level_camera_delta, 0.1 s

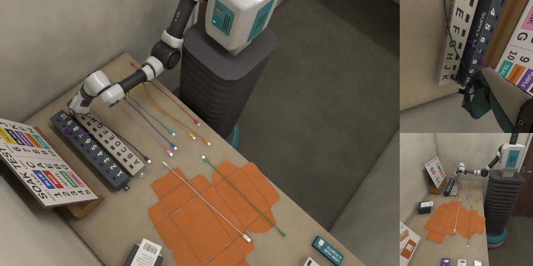R -406 1086 603, -64 58 52, -16 56 -82, 0, tips 15 39 106, 19 51 108, 7 45 63, -10 43 56, -22 42 51. Base. Camera 2041, 10 91 40, 99 -11 0

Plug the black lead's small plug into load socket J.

R509502483503514512500t502504498i501496497m500500501r500500500l500500500 B500500500
